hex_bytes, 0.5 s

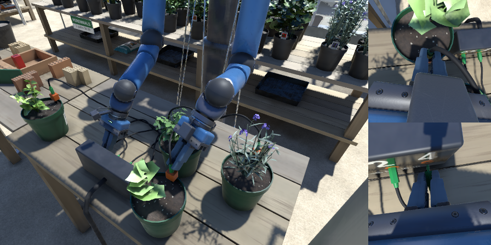R -282 609 570, -37 86 -36, -83 -12 55, 11. L -26 481 388, -53 72 -46, -66 0 75, 11. Base. Camera 669, 0 65 76, 100 0 0

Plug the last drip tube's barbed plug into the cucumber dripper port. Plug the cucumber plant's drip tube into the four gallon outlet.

85E80D847800800800FFF7D57F98328027E47FDC50800800800
